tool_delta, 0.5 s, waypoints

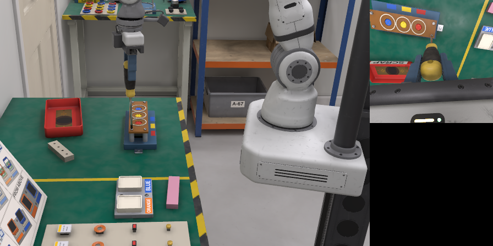R -129 464 1205, -1 100 0, 32 0 -95, 31. Base. Camera 691, 2 45 89, 100 -4 0

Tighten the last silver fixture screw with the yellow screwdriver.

R504498504500501634469 B500500500
